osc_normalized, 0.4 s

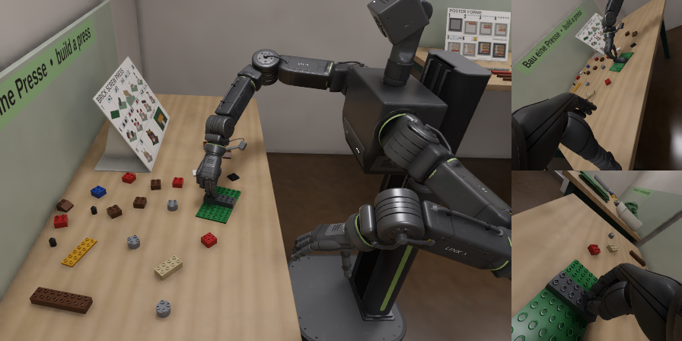R 536 18 45, 0 0 -100, 32 95 0, 0, tips 13 32 104, 20 45 105, 5 42 105, -8 33 55, -18 33 50. L 311 440 203, 0 0 -100, -82 57 0, 81, tips 13 10 103, 18 -89 104, 3 -90 105, -11 -90 102, -24 -88 86. Base. Camera 520 915 737, -10 -82 -56, -99 7 8

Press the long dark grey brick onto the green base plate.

[-0.002, 0.000, -0.029, 0.000, 0.000, 0.000, 0.99, 0.008, 0.050, -0.017, -0.005, -0.027, -0.005, 0.000, -0.022, -0.011, 0.001, 0.006, 0.004, -0.001, -0.001, -0.007, 0.000, 0.000, 0.000, 0.000, 0.000, 0.000, -1.00, 0.000, 0.000, 0.000, 0.000, 0.000, 0.000, 0.000, 0.000, 0.000, 0.000, 0.000, 0.000, 0.000, 0.000, 0.000, 0.000, 0.000, 0.000]
